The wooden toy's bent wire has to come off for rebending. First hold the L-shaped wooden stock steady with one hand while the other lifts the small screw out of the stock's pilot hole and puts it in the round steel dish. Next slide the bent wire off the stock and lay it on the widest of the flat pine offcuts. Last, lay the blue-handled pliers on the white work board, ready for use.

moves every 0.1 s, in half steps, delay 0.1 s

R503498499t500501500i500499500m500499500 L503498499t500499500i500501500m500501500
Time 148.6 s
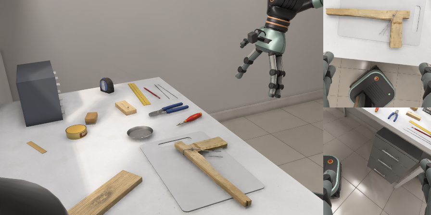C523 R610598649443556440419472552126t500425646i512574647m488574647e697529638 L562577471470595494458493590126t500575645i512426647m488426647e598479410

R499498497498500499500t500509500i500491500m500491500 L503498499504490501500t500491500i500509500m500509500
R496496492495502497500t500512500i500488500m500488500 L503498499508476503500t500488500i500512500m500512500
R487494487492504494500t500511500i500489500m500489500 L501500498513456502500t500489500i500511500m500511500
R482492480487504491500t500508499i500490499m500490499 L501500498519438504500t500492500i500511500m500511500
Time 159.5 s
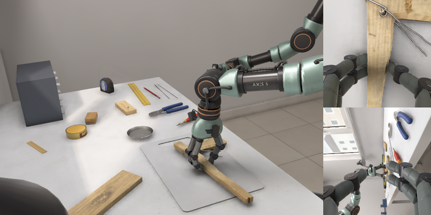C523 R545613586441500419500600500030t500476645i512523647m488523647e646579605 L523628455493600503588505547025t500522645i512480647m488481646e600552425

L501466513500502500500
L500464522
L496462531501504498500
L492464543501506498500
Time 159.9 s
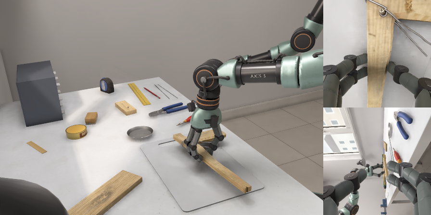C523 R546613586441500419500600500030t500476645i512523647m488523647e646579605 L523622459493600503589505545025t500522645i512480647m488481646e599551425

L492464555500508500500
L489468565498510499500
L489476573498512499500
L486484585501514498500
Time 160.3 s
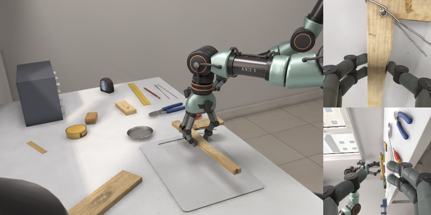C523 R546613586441500419500600500030t500476645i512523647m488523647e646579605 L520616471494600503592504539025t500522645i512480647m488481646e595560435

L485488589501516498500
L484492594498516499500
L483492595498516499500
L485494596498518499500
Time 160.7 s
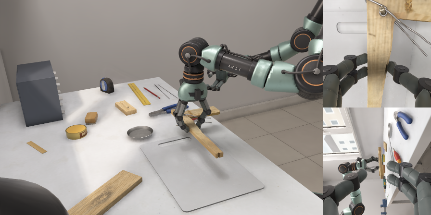C523 R546613586441500419500600500030t500476645i512523647m488523647e646579605 L516614491496600504596503528025t500522645i512480647m488481646e590571457

L484494594500518500500
L485494596500518500500
L483492595498518499500
L483492595499518497500
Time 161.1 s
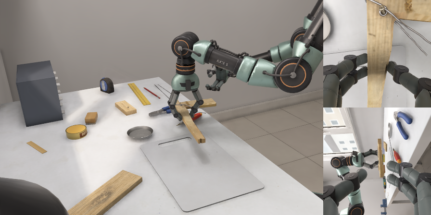C523 R546613586441500419500600500030t500476645i512523647m488523647e646579605 L512614510497600504599502515025t500522645i512480647m488481646e586574479

L483494595501518498500
L483494595500516500500
L484494594500516500500
L485492589500516500500
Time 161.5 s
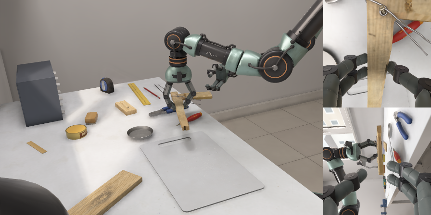C523 R546613586441500419500600500030t500476645i512523647m488523647e646579605 L508613530499600504600501503025t500522645i512480647m488481646e581570498

L486494585500516500500
L487494576500514500500
R503498499 L489494565500512500500
L489494558500512500500
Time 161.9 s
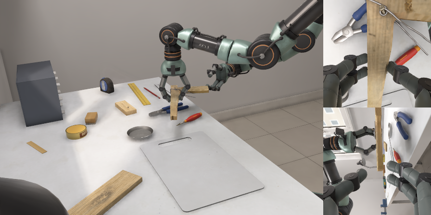C523 R546613586441500419500600500030t500476645i512523647m488523647e646579605 L505612546500600503600500492025t500522645i512480647m488481646e577563510

L493494549501510498500
L496496531
L500496510
hold
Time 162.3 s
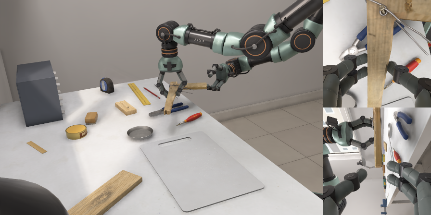C523 R546613586441500419500600500030t500476645i512523647m488523647e646579605 L504612553501600503599499488025t500522645i512480647m488481646e574559515

Li500521491
hold
hold
L500498500
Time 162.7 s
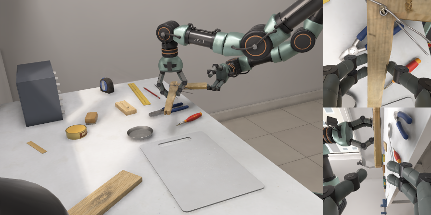C523 R546613586441500419500600500030t500476645i512523647m488523647e646579605 L504612553501600503599499488025t500522645i512480646m488481646e575559515

L498498499
hold
hold
hold
R499498494t500501500i500498500m500498500
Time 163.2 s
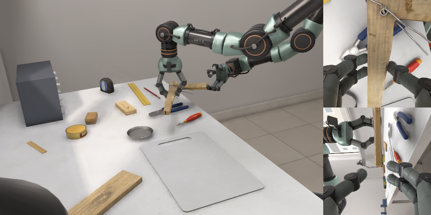C523 R546613586441500419500600500030t500476645i512523647m488523647e646579605 L504612553501600503599499488025t500522645i512480646m488481646e574558515

R493500488t500508498i500493498m500493498
R488500482498500499500t500502500i500498500m500498500
R481502478t500509497i500493498m500493498
R476502471t500498501i500501501m500501501
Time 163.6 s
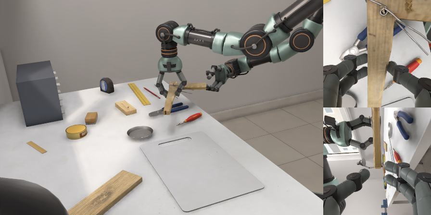C523 R543614583441500419500600499021t500480644i512519646m488519646e643578603 L504612553501600503599499488025t500522645i512480646m488481646e574558515

R473502465499502502500t500498501
R477500467i500503501m500503501
R480500469
R484500477
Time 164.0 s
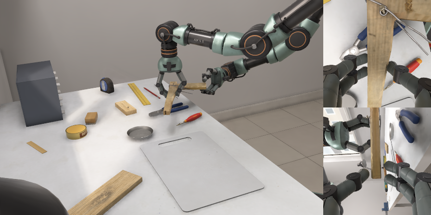C523 R538615576441499419500600499024t500479645i512519647m488519647e638576601 L503612553501600503599499488025t500522645i512480646m488481646e574558515

R488496482
L503498499
hold
R503498499
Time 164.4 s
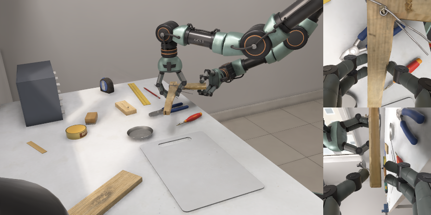C523 R536614574441499419500600499024t500479645i512520647m488520647e636575600 L504612553501600503599499488025t500522645i512480646m488481646e574558515

hold
Rt500503500i500496500m500496500
Rt500504500i500495500m500495500
Rt500504500i500495500m500495500
Rt500504500i500495500m500495500
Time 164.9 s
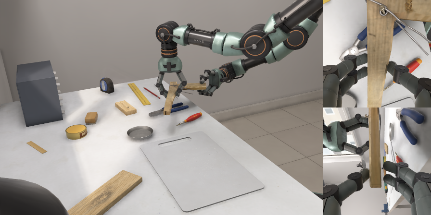C523 R536615574441499419500600499017t500482645i512516647m488516647e636575600 L504612553501600503599499488025t500522645i512480646m488481646e574558515

Rt500504500i500495500m500495500
Rt500504500i500495500m500495500
Rt500501500i500499500m500499500
Rt500510496i500493497m500493497
Rt500519491i500486493m500486493
Rt500525487i500481491m500481491
hold
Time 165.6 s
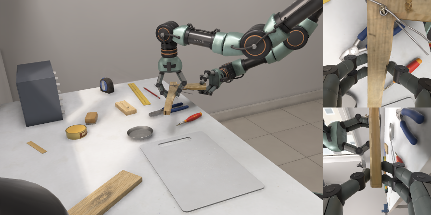C523 R536615574441499419500600499009t500486645i512512646m488512646e636575600 L504612553501600503599500488026t500523645i512480647m488481646e574558515

Ri500481491
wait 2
Lt500487496i500511496m500510497
Lt500501500i500501500m500501500
Lt500501500i500499500m500499500
Lt500502500i500497500m500497500
Lt500502500i500496500m500496500
Lt500504500i500494500m500494500
hold
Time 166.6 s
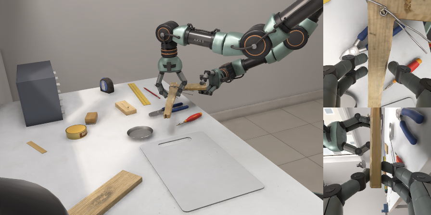C523 R536615574441499419500600499009t500486645i512512646m488511646e636575600 L504612553501600503599499488034t500527645i512476647m488476647e574558515

Lt500502500
Lm500498500
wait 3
L503496499
L503494499
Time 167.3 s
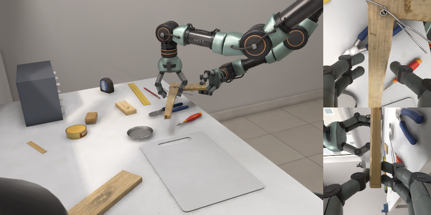C523 R536615574441499419500600499009t500486645i512512646m488511646e636575600 L504612553501600503599499488039t500529646i512473647m488473647e574558515

L503486502
L504478505499500502500
L505470513
L507466525497500501500
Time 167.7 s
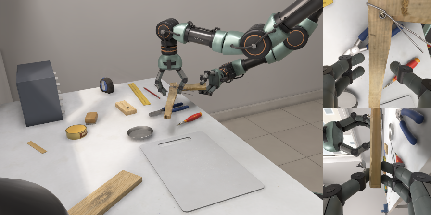C523 R536615574441499419500600499009t500486645i512512646m488511646e636575600 L504609554500600503599500488039t500529646i512473647m488473647e574558516

L509466533496500499500
L510474536494500501500
L507482529
hold
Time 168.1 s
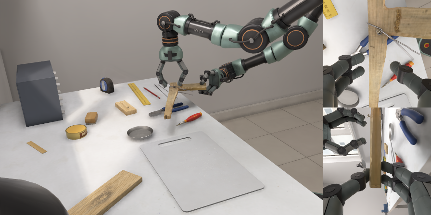C523 R536615574441499419500600499009t500486645i512512646m488511646e636575600 L505603561500600500599500488039t500529646i512473647m488473647e574554522

L503496502
hold
hold
hold
L503500507500498500500t500495500i500506500m500505500
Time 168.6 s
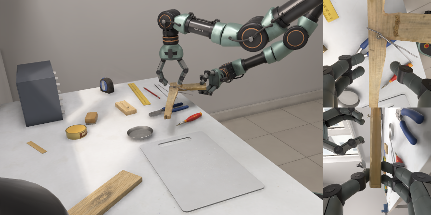C523 R536615574441499419500600499009t500486645i512512646m488511646e636575600 L505603562500600500599500488039t500529646i512473647m488473647e574554522

L503502514498494499500t500488500i500513500m500512500
L505506525498490499500t500488500i500513500m500512500
L505510535497486501500t500497500i500502500m500501500
L507512543497484501500t500492498i500507498m500506498
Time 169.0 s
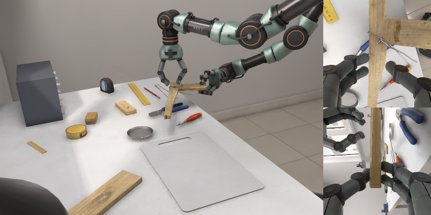C523 R536615574441499419500600499009t500486645i512512646m488511646e636575600 L505605565501600499600499493018t500518646i512484647m488483647e573550525

L507514543497482501500t500496500i500503500m500504500
L505514532497486501500t500493498i500507498m500506498
L504514519500490500500t500486494i500512496m500512496
L504512508t500498500i500502500m500501500
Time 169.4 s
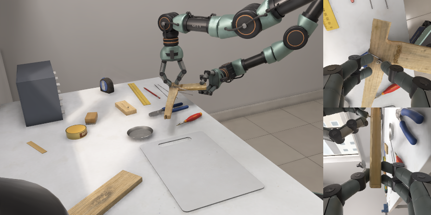C523 R536615574441499419500600499009t500486645i512512646m488511646e636575600 L506608574501600496600499504008t500513644i512488646m488487646e570542529

L504510501t500495498i500504499m500504499
Lt500508504i500494503m500496503
Li500495502m500497502
hold
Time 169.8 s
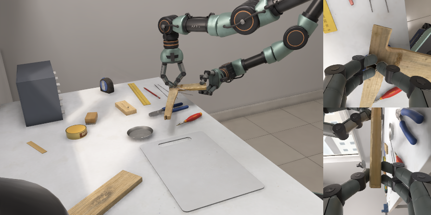C523 R536615574441499419500600499009t500485645i512512646m488511646e636575600 L506610574501600497600499505003t500510644i512490646m488489646e570541529

L502498497
Li500499500
hold
hold
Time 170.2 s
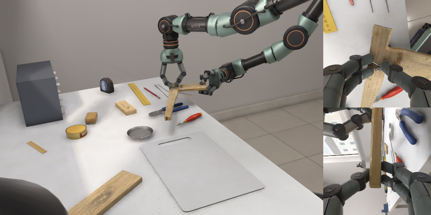C523 R536615574441499419500600499009t500485645i512512646m488511646e636575600 L506610574501600497600499505010t500514645i512487647m488487647e570541529

Lt500501500
L505496496
hold
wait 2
L504498498503500499500t500498499i500502499m500502499
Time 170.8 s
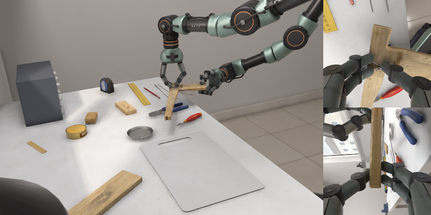C523 R536615574441499419500600499009t500485645i512512646m488511646e636575600 L506610574501600497600499505010t500514645i512487647m488487647e570542529

L505498496507500497500t500493497i500506498m500506498
L505498493509500497500t500487495i500510496m500510496
L503496495509500497500t500484493i500513495m500513495
Lt500490496i500508497m500508497
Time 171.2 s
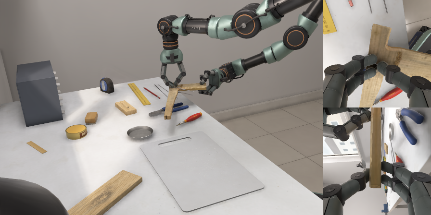C523 R536615574441499419500600499009t500485645i512512646m488511646e636575600 L506610574503600503600497505000t500504641i512495644m488495644e570545527

Lt500508504i500494503m500494503
L503498499501500498500
hold
hold
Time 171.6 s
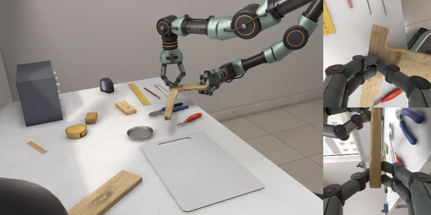C523 R536615574441499419500600499009t500485645i512512646m488511646e636575600 L506610574504600504600495505003t500511645i512490646m488490646e570544527

hold
L504496498
L504494498
L502490497
L503488495
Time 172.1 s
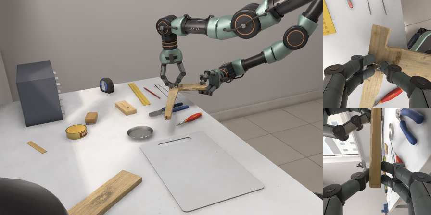C523 R536615574441499419500600499009t500485645i512512646m488511646e636575600 L506610574504600504600495505005t500512645i512489646m488489647e570544527

L503486488499502502500
L504484481498504503500
L503484471497508505500
L505488465495510504500
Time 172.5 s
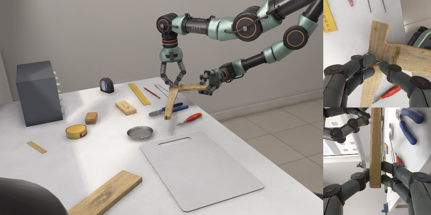C523 R536615574441499419500600499009t500485645i512512646m488511646e636575600 L506607571503600503600497503005t500512645i512489647m488489647e572548526

L503494463495510504500
L503496468497508505500
L504498481
L503498492
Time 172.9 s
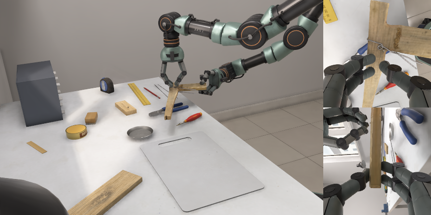C523 R536615574441499419500600499009t500485645i512512646m488511646e636575600 L506606564500600500600500497005t500512645i512489647m488489647e575554523

hold
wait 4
L502496501
Rt500524487m500483493
hold
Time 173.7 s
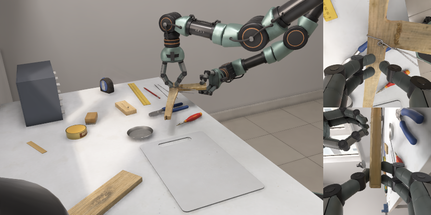C523 R536615574441499419500600499009t500485645i512512646m488511646e636575600 L506606564500600500600500497005t500512645i512489647m488489647e575553523

L503498499
hold
Lt500503501i500497501m500497501
Lt500518506i500482505m500482505
Lt500541506i500464505m500464505
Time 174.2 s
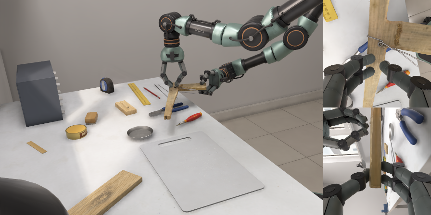C523 R536615574441499419500600499009t500486645i512512646m488511646e636575600 L506606564500600500600500497014t500516647i512485648m488485648e575553523

Lt500552501i500448501m500448501
Lt500544495i500459497m500457496
Lt500526494i500469494m500469494
Lt500514495
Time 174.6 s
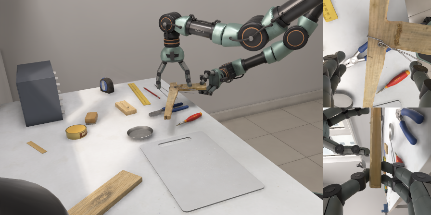C523 R536615574441499419500600499009t500486645i512512646m488511646e636575600 L506606564500600500600500497118t500569647i512435649m488434649e575553523

hold
Lt500504499
Lt500494501i500504500m500504500
L505498496500504500500t500494500
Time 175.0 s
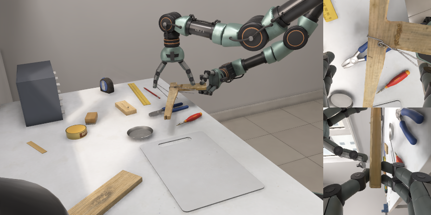C523 R536615574441499419500600499009t500486645i512512646m488511646e636575600 L506606564500600500600500497126t500575646i512428647m488428647e575553523

L509498494500510500500t500495500i500504500m500504500
L512496489500516500500t500497499i500504499m500504499
L516496487500520500500t500497500i500504500
L520496482500526500500t500497500i500504500m500504500
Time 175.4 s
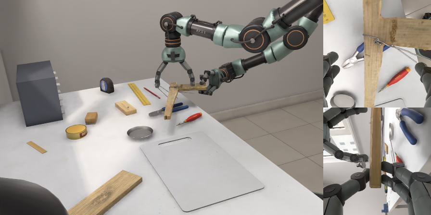C523 R536615574441499419500600499009t500486645i512512646m488511646e636575600 L508606563500600500599500486117t500568646i512434647m488434647e577556522

L521496480500532500500t500497500i500505500m500505500
L520496482500532500500t500497500m500505500
L521496483498530499500t500497500i500504500m500505500
L517496485500524500500t500497500i500504500m500505500
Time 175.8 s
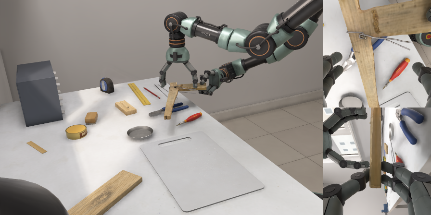C523 R536615574441499419500600499009t500486645i512512646m488511646e636575600 L512605559500600500594500465107t500564646i512439647m488440647e581561521

L515496489500518500500t500497500i500504500m500505500
L508496491500512500500t500497500i500504500m500505500
L505498496t500497500i500504500m500505500
Lt500496500i500504500m500505500
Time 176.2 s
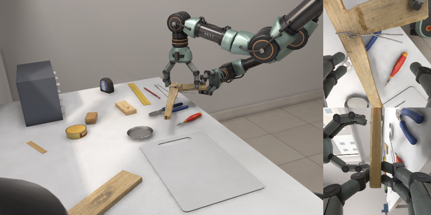C523 R536615574441499419500600499009t500486645i512512646m488511646e636575600 L514605557500600500590500456099t500560646i512444647m488445647e582562520

Lt500496500i500505500m500505500
Lt500496500i500505500m500505500
Lt500496500i500505500m500505500
Lt500496500i500505500m500505500
Lt500496500i500505500m500505500
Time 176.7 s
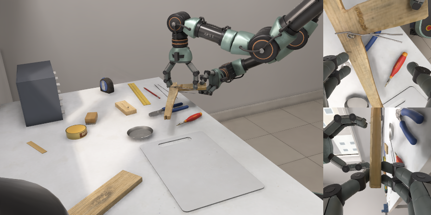C523 R536615574441499419500600499009t500486645i512512646m488511646e636575600 L514605557500600500590500456087t500555646i512450647m488452647e582562520

Lt500496500i500505500m500505498
Lt500496499i500505498m500505496
Lt500496500i500505497m500506494
Lt500496500i500506493m500505493
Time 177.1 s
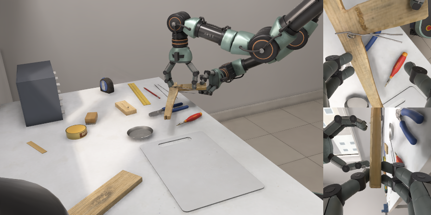C523 R536615574441499419500600499009t500486645i512512646m488511646e636575600 L514605557500600500590500456076t500550645i512456646m488458644e582562520

Lt500496500i500505493m500504493
Lt500496498i500504493m500504493
Lt500496497i500504493m500504493
Lt500494494i500504493m500505494
